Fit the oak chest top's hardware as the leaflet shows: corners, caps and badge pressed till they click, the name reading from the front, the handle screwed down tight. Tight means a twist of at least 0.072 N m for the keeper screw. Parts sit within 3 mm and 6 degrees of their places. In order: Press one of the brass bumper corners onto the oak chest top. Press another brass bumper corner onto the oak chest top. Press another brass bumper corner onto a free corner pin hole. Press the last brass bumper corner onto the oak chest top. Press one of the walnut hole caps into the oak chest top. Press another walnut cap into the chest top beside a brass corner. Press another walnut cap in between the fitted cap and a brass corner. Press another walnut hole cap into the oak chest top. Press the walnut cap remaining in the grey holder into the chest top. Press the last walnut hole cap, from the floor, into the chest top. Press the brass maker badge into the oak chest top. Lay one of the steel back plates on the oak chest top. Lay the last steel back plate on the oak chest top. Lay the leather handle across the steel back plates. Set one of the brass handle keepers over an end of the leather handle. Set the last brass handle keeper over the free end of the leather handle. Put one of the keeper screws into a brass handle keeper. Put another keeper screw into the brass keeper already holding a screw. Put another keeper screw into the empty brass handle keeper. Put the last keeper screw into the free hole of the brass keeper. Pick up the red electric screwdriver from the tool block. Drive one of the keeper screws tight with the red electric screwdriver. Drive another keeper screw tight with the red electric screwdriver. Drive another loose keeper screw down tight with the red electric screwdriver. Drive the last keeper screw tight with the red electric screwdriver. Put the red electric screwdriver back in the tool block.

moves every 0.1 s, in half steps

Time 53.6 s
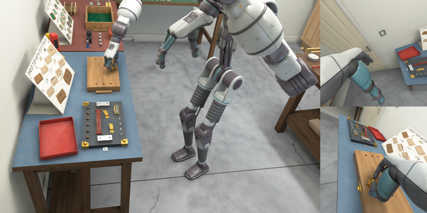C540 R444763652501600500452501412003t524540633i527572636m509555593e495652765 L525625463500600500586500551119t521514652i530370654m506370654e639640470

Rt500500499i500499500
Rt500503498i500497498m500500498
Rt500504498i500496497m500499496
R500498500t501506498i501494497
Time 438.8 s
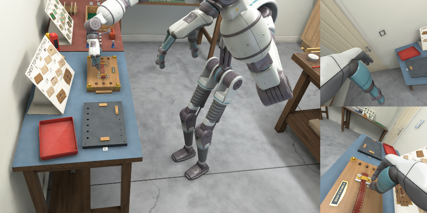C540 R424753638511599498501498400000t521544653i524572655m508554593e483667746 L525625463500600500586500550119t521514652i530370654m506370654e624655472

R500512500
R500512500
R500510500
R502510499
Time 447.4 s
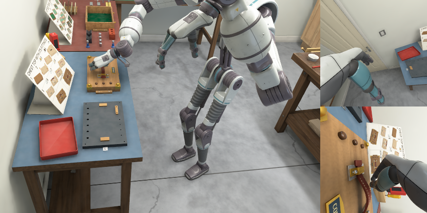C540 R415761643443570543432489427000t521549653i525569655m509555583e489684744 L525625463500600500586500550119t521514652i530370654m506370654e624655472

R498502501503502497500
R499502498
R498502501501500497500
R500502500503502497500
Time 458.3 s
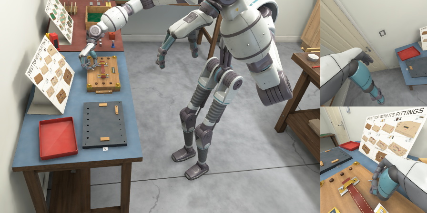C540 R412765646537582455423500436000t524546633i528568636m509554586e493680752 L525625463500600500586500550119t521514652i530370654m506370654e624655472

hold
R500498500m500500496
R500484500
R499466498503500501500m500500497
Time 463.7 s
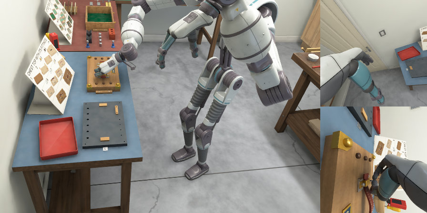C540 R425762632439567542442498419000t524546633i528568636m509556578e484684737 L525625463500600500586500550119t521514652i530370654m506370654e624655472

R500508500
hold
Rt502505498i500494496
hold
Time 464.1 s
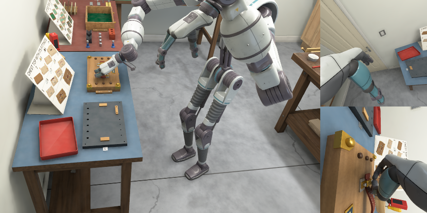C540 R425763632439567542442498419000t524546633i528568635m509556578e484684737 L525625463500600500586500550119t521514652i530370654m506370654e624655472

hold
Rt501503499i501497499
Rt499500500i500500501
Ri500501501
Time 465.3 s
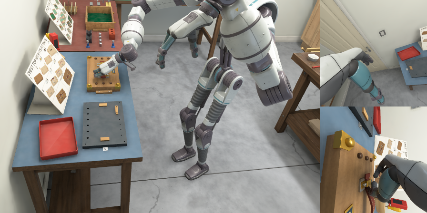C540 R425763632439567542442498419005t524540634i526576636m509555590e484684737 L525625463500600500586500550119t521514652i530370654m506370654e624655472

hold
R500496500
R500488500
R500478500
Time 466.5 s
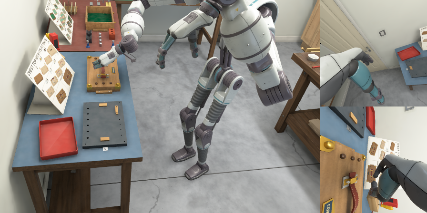C540 R425748632439567542442498419004t524540634i526576636m509554593e483678740 L525625463500600500586500550119t521514652i530370654m506370654e624655472

hold
R498496501497500497500
R494494502494500492500
R488490507489500483500
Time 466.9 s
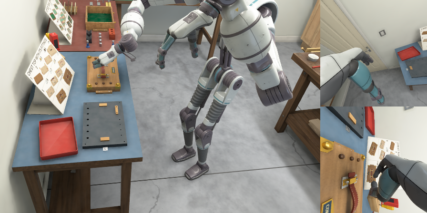C540 R424747632441569541441498419004t524540634i526576636m509554593e483677741 L525625463500600500586500550119t521514652i530370654m506370654e624655472

R482490510484500476500
R479486513482500473500
R479484513481500471500
R479484511479500470500
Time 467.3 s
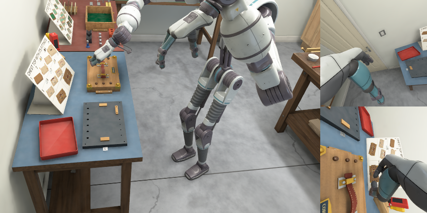C540 R421746634455583532441499419004t524540634i526576636m509554593e484670746 L525625463500600500586500550119t521514652i530370654m506370654e624655472

R477486512479500470500
R478486514479498470500
R478484514478498468500
R478486514478500468500
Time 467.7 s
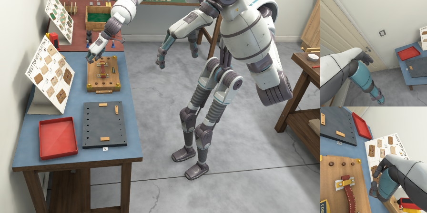C540 R417743636475595518441500419004t524540634i526576636m509554593e486664751 L525625463500600500586500550119t521514652i530370654m506370654e624655472

R477488512479500470500e503474512
R479488511480500472500e501478508
R481488512481500475500e500484506
R487494510486500482500
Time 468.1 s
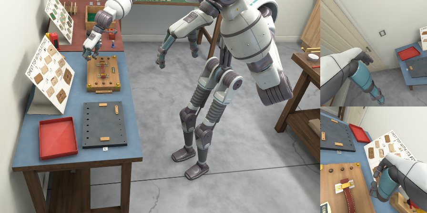C540 R414741638494600504441500419004t524540634i526576636m509554593e486660753 L525625463500600500586500550119t521514652i530370654m506370654e624655472

R492496506491500489500
R494494500
hold
hold
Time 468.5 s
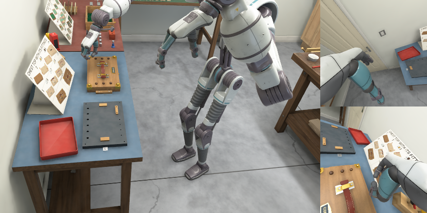C540 R412740639499600500441500419004t524540634i526576636m509554593e486660753 L525625463500600500586500550119t521514652i530370654m506370654e624655472

hold
hold
Rt501496505i499505507m499500506
Rt500482515i499522517m498504524
Rt501463519i500541518m497529550
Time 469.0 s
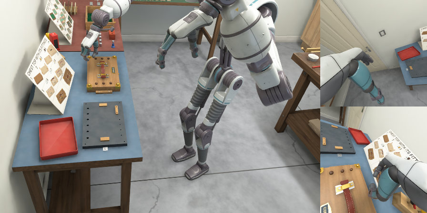C540 R412740639499600500441500419022t524530644i525591649m507555609e486660753 L525625463500600500586500550119t521514652i530370654m506370654e624655472

Rt500455513i501544509m498567553
Rt500468505i502528501m499563535
Rt497482499i504510500m500546512
Rt497492498i504505499m500521500
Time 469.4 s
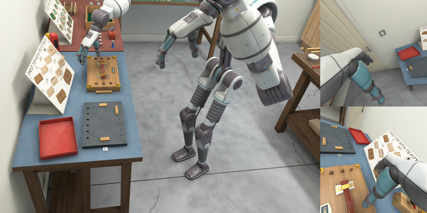C540 R412740639499600500441500419112t524491653i527627654m506620655e486660753 L525625463500600500586500550119t521514652i530370654m506370654e624655472

Rm500510500
hold
Rt499502501i500501500m500499500
R495496504t500508501i500498500m500495500
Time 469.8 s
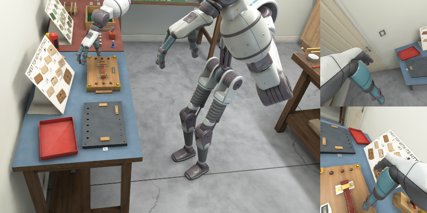C540 R412740639499600500441500419119t521487652i530627655m506629655e486660753 L525625463500600500586500550119t521514652i530370654m506370654e624655472

R486488514t500512501i500495500m500492500
R472474527t500512501i500491500m500490500
R459462541t500509501i500490500m500489500
R445452551i500490500m500489500
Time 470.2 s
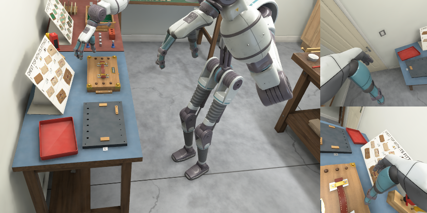C540 R406734645499600500441500419094t522502656i530615655m506617655e487658754 L525625463500600500586500550119t521514652i530370654m506370654e624655472

R440448558i500490500m500489500
R438444559t500501498i500490500m500489500
R436444559t500504499i500489500m500489500
R431448557t500508499i500489500m500489500
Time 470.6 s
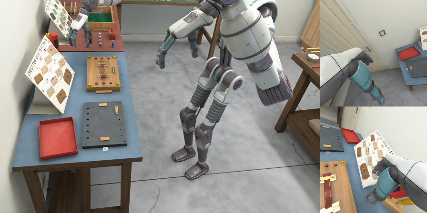C540 R392722658499600500441500419077t522505654i530602655m506603655e488654756 L525625463500600500586500550119t521514652i530370654m506370654e624655472

R425454555t500510500i500496500m500495500e485488485
R418462547502504499500t500511500i500496500m500496500
R410470540500508500500t499500500m500499500
R406484529500512500500t500502500i500495500m500497500
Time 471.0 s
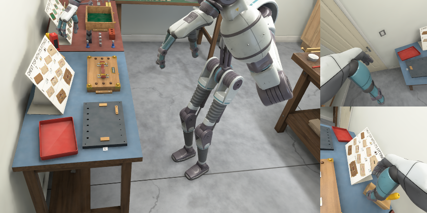C540 R374714668500600499438500421064t521513653i530597655m506598655e483654751 L525625463500600500586500550119t521514652i530370654m506370654e624655472

R401494522502514499500i500499500m500499500
R404500514502514499500t500505500
R411504509501514502500t500505500
R429506506502512504500t500502500i500499500m500499500
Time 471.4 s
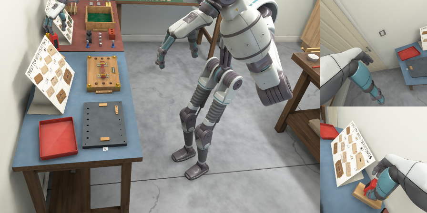C540 R355714671501600499431500428059t522517653i530596655m506597655e474656735 L525625463500600500586500550119t521514652i530370654m506370654e624655472

R452504505t500505499i500497499m500498499
R475502502503504501500t500502500i500501500m499500500
R490500502i500502500m500501500
Re501492502
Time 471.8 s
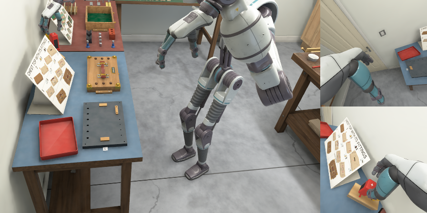C540 R350715671501600500429501430056t522519653i530596655m506596654e471657728 L525625463500600500586500550119t521514652i530370654m506370654e624655472

R500502500501500502500
hold
hold
hold
R500516500
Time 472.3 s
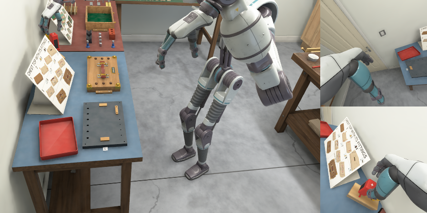C540 R350715671501600500429500429057t522519653i530597655m506597654e471656729 L525625463500600500586500550119t521514652i530370654m506370654e624655472

R500536500
R500556500
R500564500
R500568500
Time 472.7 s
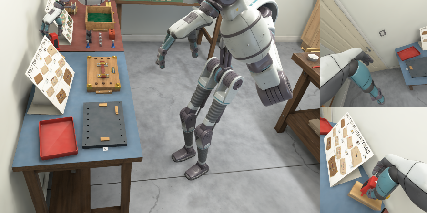C540 R350725671501600500429500429057t522519653i530597655m506597654e471660727 L525625463500600500586500550119t521514652i530370654m506370654e624655472

R501568502
R500556500
R500540500
R500520500
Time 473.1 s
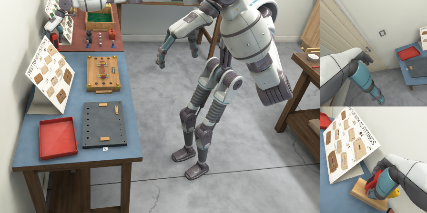C540 R350736671501600500429501429057t522519653i530597655m506597654e471666724 L525625463500600500586500550119t521514652i530370654m506370654e624655472

hold
R500500500
Rt500502500i500498500m500498500
Rt500505500i500495500m500495500
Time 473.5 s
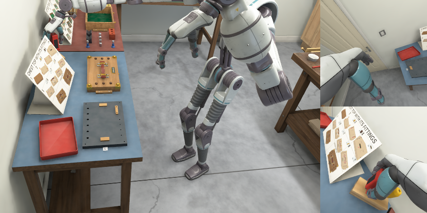C540 R350738671501600500429500429056t522520653i530596655m506596654e471666724 L525625463500600500586500550119t521514652i530370654m506370654e624655472

Rt500505500i500495500
Rt500505500i500495500m500495500
Rt500504500i500494500m500495500
Rt500504500i500494500m500495500
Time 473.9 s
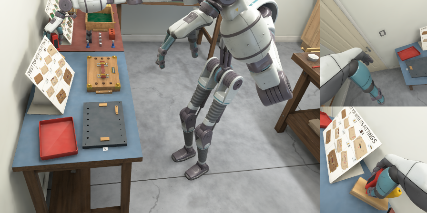C540 R350738671501600500429500429043t522526653i530589655m506589654e471666724 L525625463500600500586500550119t521514652i530370654m506370654e624655472

Rt500504500i500494500m500495500
Rt500505500i500499500m500495500
Rt500501500i500498500m499500500
Rt501514497i500490498m500497499
Rt502528492i500481495m500492497
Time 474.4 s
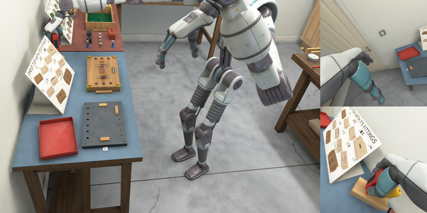C540 R350738671501600500429500429037t522528653i530586655m506587655e471666724 L525625463500600500586500550119t521514652i530370654m506370654e624655472

Rt503537488i500475492m501488496
R500498500
R500484500t504536488i499473492m500486496
R500466500e500478511
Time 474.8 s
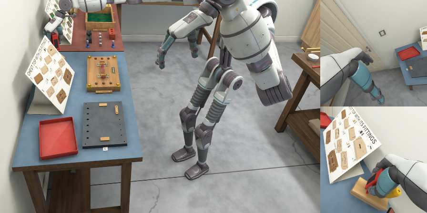C540 R350736671501600500429501429036t521530653i530585655m506586655e471666724 L525625463500600500586500550119t521514652i530370654m506370654e624655472

R500444500m500486495
R502432499
R502430499
R506432500500502500500
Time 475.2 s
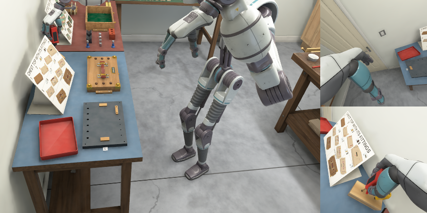C540 R350723671500600500429500430035t521529653i530585655m506585654e471660727 L525625463500600500586500550119t521514652i530370654m506370654e624655472

R523442499500506500500
R550456494500512500500
R579476493500518500500
R598490491500522500500e552472593
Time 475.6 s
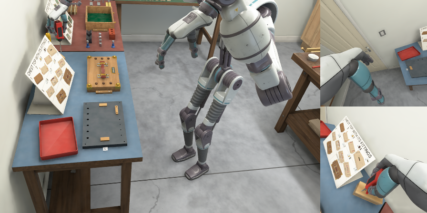C540 R362715670500600501422500438035t521529653i530585655m506585654e477655741 L525625463500600500586500550119t521514652i530370654m506370654e624655472

R608500489499524498500
R608500488499526498500
R608502488499526498500
R608500488499526498500
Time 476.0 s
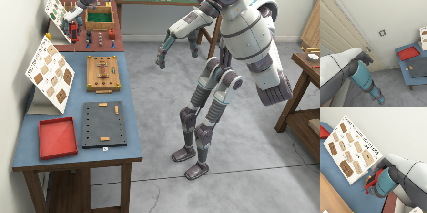C540 R385716667500600500411500454035t521529653i530585655m506585654e488650757 L525625463500600500586500550119t521514652i530370654m506370654e624655472

R608500488499526498500
R606500488501526497500
R606500490501524497500
R604502489501524497500
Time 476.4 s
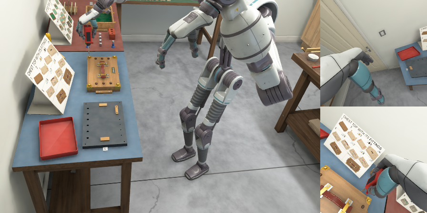C540 R405716665500600500405500469035t521529653i530585655m506585654e496647767 L525625463500600500586500550119t521514652i530370654m506370654e624655472

R589510489501522497500
R570520490501518497500
R539526495
R514528498
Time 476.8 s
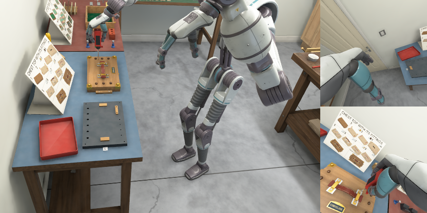C540 R421721663500600500402500481035t521529653i530585655m506585654e499647769 L525625463500600500586500550119t521514652i530370654m506370654e624655472

R502518499
R500506500499500498500
hold
hold
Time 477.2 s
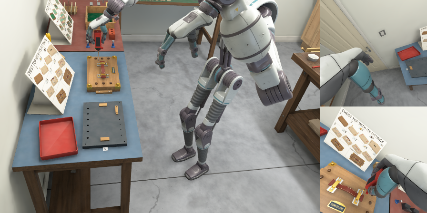C540 R421722663501600500402501481035t521529653i530585655m506585654e499647769 L525625463500600500586500550119t521514652i530370654m506370654e624655472

R500506500
R497514499
R497516499
R500510500
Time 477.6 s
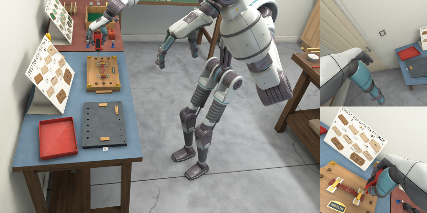C540 R420725663501600500402501481035t521529653i530585655m506585654e499648769 L525625463500600500586500550119t521514652i530370654m506370654e624655472

R500508500
R502510499
R502512499
R501516502e497498497
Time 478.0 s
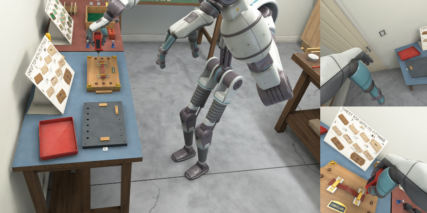C540 R421726663501600500402501481035t521529653i530585655m506585654e498649768 L526625463500600500586500550119t521514652i530370654m506370654e624655472

R499518503e497498497
R499518503501502497500t505537487i499474491
hold
hold
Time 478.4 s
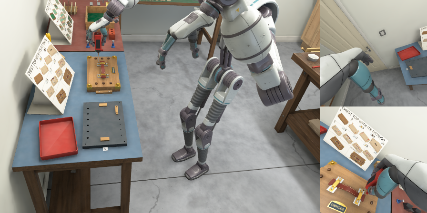C540 R420726663501600500402501482035t522529653i529584655m506585654e498648768 L525625463500600500586500550119t521514652i530370654m506370654e624655472

hold
hold
hold
hold
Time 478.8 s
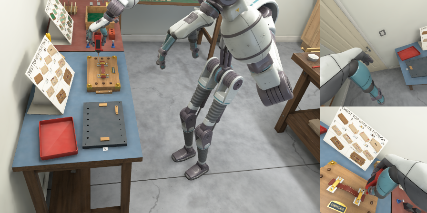C540 R420727663501600500402501481035t522529653i529584655m506585654e498648768 L526625463500600500586500550119t521514652i530370654m506370654e624655472

R501516502
hold
hold
R500516504
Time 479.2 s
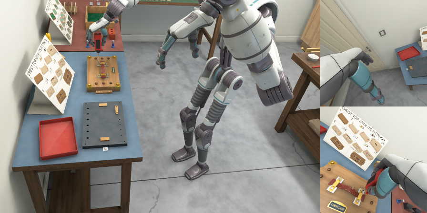C540 R420727663501600500402501481035t522529653i529584655m506585654e498648768 L525625463500600500586500550119t521514652i530370654m506370654e624655472

hold
R501516502
R501516502
hold
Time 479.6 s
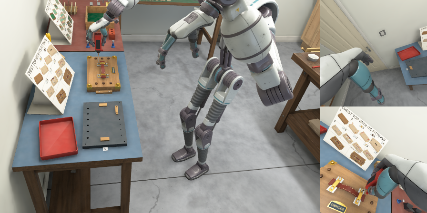C540 R420727663501600500402501481035t522529653i529584655m506585654e498648768 L526625463500600500586500550119t521514652i530370654m506370654e624655472

hold
R501516502
hold
hold
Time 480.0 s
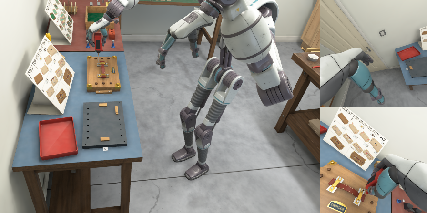C540 R420727663501600500402501481035t522529653i529584655m506585654e498648768 L526625463500600500586500550119t521514652i530370654m506370654e624655472

Rt504538488m500489497
hold
hold
hold
